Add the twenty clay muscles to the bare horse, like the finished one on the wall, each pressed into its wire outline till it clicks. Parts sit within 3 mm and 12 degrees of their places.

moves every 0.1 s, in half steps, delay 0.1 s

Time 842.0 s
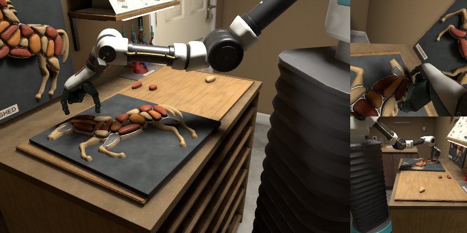C529 R425598447500600500400500490051t515501624i515592625m506544572r490541563l478540556e529553446

R503494499498500499500l500500502
R503490499r500500502
R503488499
R503488497l501499501
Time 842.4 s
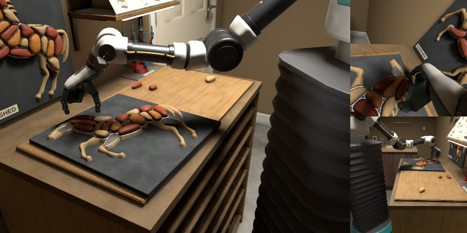C529 R425597447500600499400500490051t515501624i515592625m506544574r490541566l478540558e528552446

R497490497500500504500
R488494493499500513500
R478496491499500519500
R476496491498500521500
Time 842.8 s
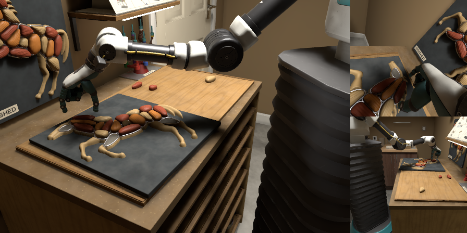C529 R423596447496600499401495491051t515501624i515592625m506544574r490541566l479539559e529553446

R479496494498500516500
R489504496
R497512497500500504500
R501522498
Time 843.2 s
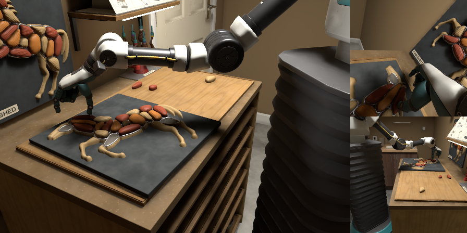C529 R419597446487599498401487491051t515501624i515592625m506544574r490541566l479539559e529553445

R503526499
R504526500t500502501
R503516499t500503501
R496496500
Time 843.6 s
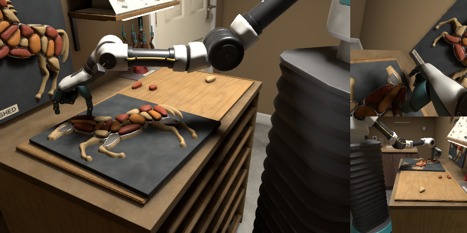C529 R419598445486599499401486491053t515500624i515592625m506544574r490541566l479539559e528552445

R480486501t501503500
R457488500
R454500497t500504500
R474518496t500500501
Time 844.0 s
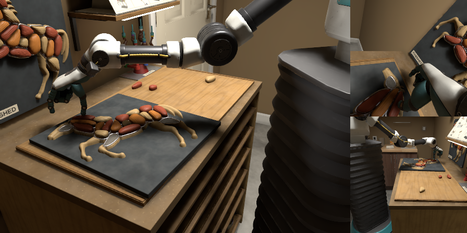C529 R413597446487599498401487491050t515503624i515592625m506544574r490541566l479539559e524548444

R495526496t500500501
R507530498
R511522500
R515500499t501504500
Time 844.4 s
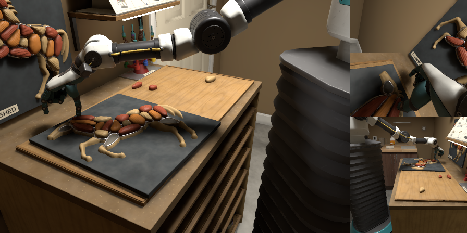C529 R410598445486599499401486490053t514500625i515592625m506544574r490541566l479539559e518539443

R528490500
R548492499
R555502498
R542520497t500499500
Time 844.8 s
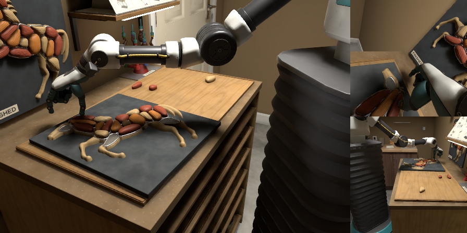C529 R416597446487599499401487491049t515504625i515592625m506544574r490541566l479539559e524548444

R514518497t500498500
R496500499t500495500
R479490498t500493499
R457492500t501493499
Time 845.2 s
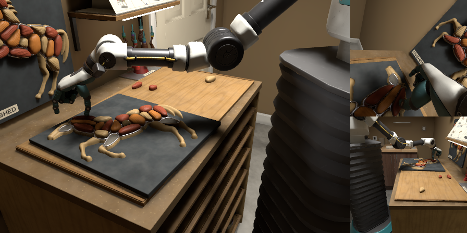C529 R418598446486599499401486490048t514505625i515592625m506544574r490541566l479539559e528551445

R453502499
R475520499t500500501
R499518497t500502501
R518498498t500506501
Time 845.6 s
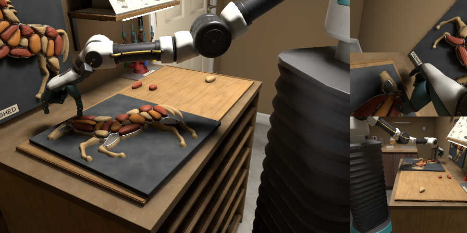C529 R410598446486599499401486490057t515496624i515592625m506544574r490541566l479539559e520542443

R524488499t500507501
R526490499t500504500
R520500499t500501500
R514522497t500499500
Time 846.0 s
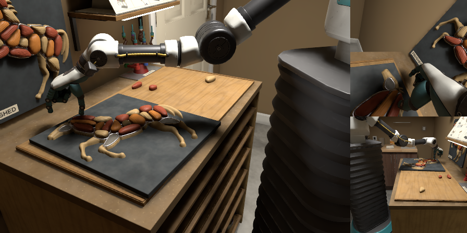C529 R414597446487599499401487491049t515504625i515592625m506544574r490541566l479539559e523546444

R508528497
R506532496
R507532498t501498500
hold
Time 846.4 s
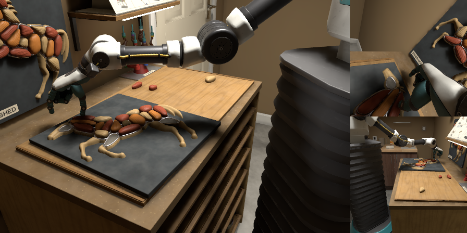C529 R414598446486599499401486491049t514503624i515592625m506544574r490541566l479539559e523547444

R507526498t502498500
R507512498t502498500
R509498499
R507488498t502497500
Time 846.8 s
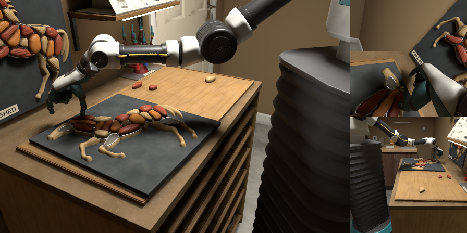C529 R414598446487599499401487490049t514504624i515592625m506544574r490541566l479539559e523546444

R511482498500500500500t502496500
R520482499500500496500
R532488501501502492500t499500500
R541494505501502487500t499501500
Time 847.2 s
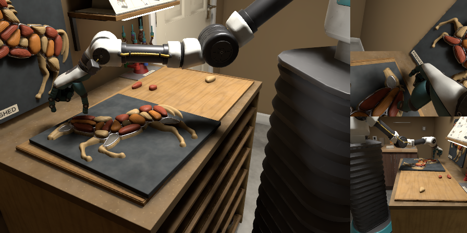C529 R417596446489599499401489491052t516501624i515592625m506544574r490541566l479539559e525549445

R541498505501502485500
R537502504501500485500
R527512502502500490500
R517524500500500494500
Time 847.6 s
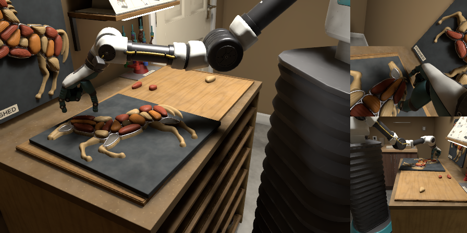C529 R424596447498600499400498492051t515501624i515592625m506544574r490541566l479539559e528552446

R509532499
R503526497
R501514498
hold
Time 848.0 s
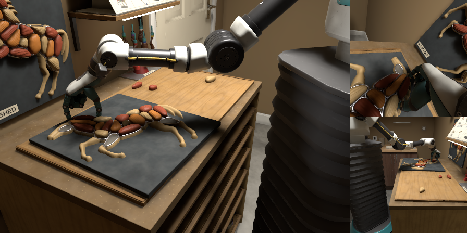C529 R425602447500600499400500492051t514501624i515592625m506544574r490541566l479539559e529553446

R503500497t501501500
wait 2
Rt501506500i500494500
hold
Rt502506500i500494500
Rt502503501r500500499
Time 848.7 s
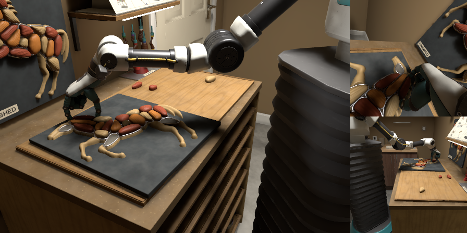C529 R425603447500600499400500491045t514506624i515589625m506544574r490541566l479539559e529553446

Rt502506501i501492501m500500497r500500497l500501498
Rl501500497
R503496499t502507500i501491500m500500497r500500497l501500497
R503494499t501507500m500500497r500500497l500500498
R503488499m500500497l500500498
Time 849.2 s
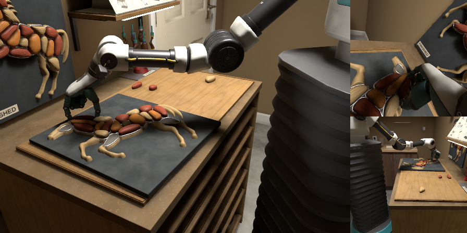C529 R425603447500600499400500491044t514507625i515588625m506544571r491541563l479539557e529553446

R503482499m500500497r499500497l500500498
R503470499
R505458498t501507499i500493500m500500497r500501497l500501498
R503456499t500497499i499504500m500500506r500500506l500500505
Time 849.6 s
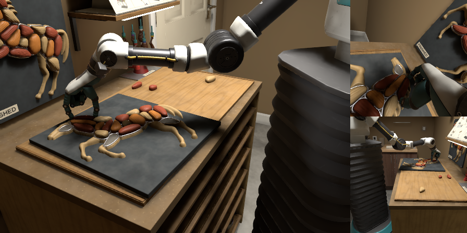C529 R425600447500600499400500492035t514512625i516581625m506544567r490540560l479539554e529553446

R503470499t500495500
hold
Ri500501500m500500503
hold
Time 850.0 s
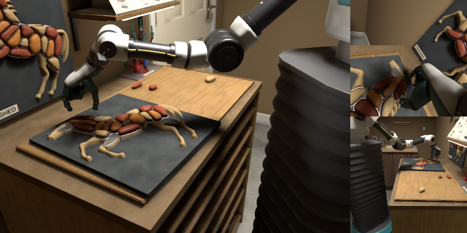C529 R425595447500600499400500492040t515509624i515585625m506544573r490540566l479539559e529553446

B501501499
B506508491
B516520477
B527532463
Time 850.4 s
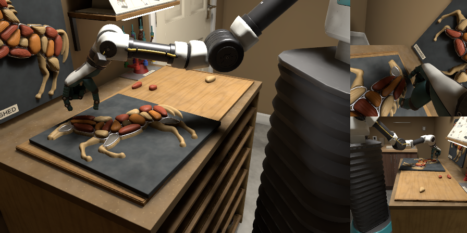C529 R426595449500600499400500493040t515509624i515584625m506543574r490540566l479539559e529553446

B533540455
B535542453
B531538458
B524528468
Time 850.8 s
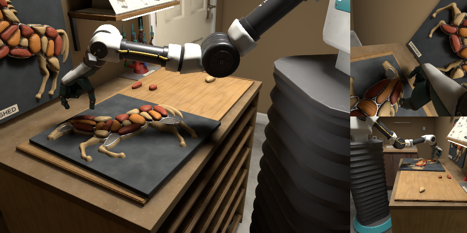C529 R422595450500600500400500505040t515509625i515584625m506543575r490540566l479539559e525553436

B512515482
hold
hold
hold
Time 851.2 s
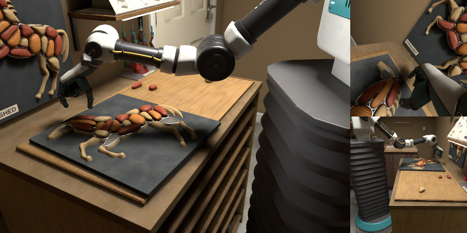C529 R421595453500600500401500510040t515509625i515584625m506543575r490540566l479539559e523553433

hold
hold
hold
hold
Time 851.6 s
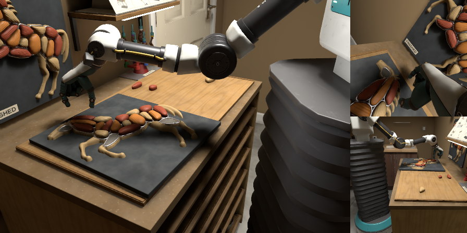C529 R421595453500600499401500510040t515509625i515584625m506543575r490540566l479539559e523553433

hold
hold
hold
hold
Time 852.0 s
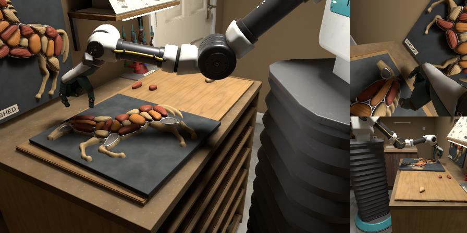C529 R421595453500600499401500510040t515509625i515584625m506543575r490540566l479539559e523553433

R510494508502502501500t500508500i500495500
R521490523502504501500t500510500
R541488548503506499500t500504500i500495500
R558488567501508498500t500503500i500495500
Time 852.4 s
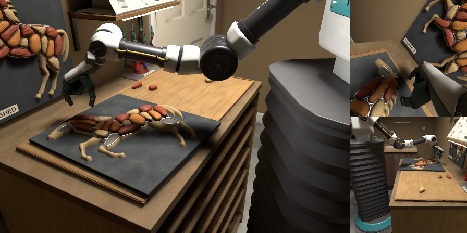C529 R423594456499600500401499512031t515516625i515580625m506543575r490540566l479539559e524554434

R568488584500512500500t500498500i500498500
R574490591500512500500t501511499i501489499m500500499r500500499
R577490594500514500500t500503500i500498500m499500500r500500501
R578492592500512500500t501514498i501487498m500500499r500500499l500500499
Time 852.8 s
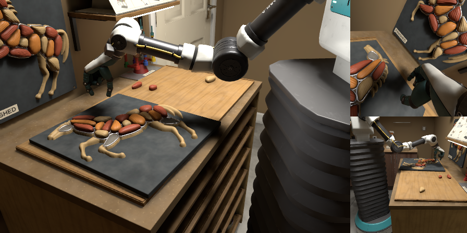C529 R436593472500600501402500519022t515521624i515572625m506543574r490540565l479539559e534559445

R576494592500514500500t500497500i500503500m500500501r500500501l500500501
R576496592500512500500
R573498593500512500500i499507501
R575500593500512500500l501500500
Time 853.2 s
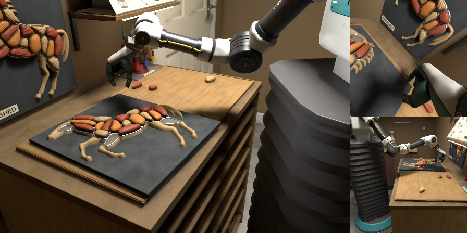C529 R450593490500600501404500527023t515521624i516573625m506543575r490540566l478539560e548559462

R574508591498514499500
R573516588500514500500m500500499
R567524582500512500500
R558526572500510500500
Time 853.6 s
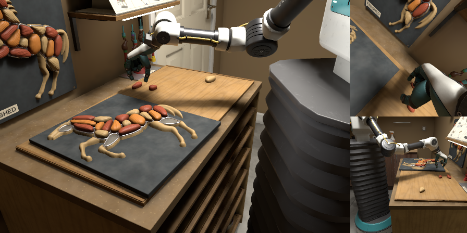C529 R464595508500600500406500535025t515519624i515575625m506543574r490540566l479539560e563552478

R548524559500508500500
R538520545501506498500
R525516529501504498500
R512514513
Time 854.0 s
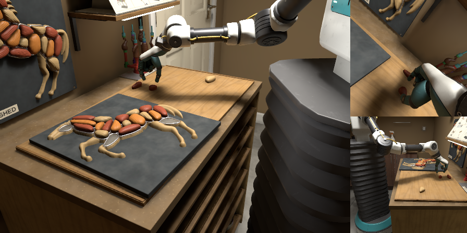C529 R472600519500600500408500540025t515519624i515575625m506543574r490540566l479539560e572546485

R505508504
hold
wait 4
R500496496
R498496495
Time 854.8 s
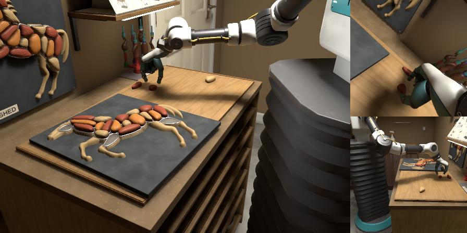C529 R473602520500600500409500540025t515519624i515575625m506543574r490540566l479539560e572546486

hold
hold
hold
R501508498
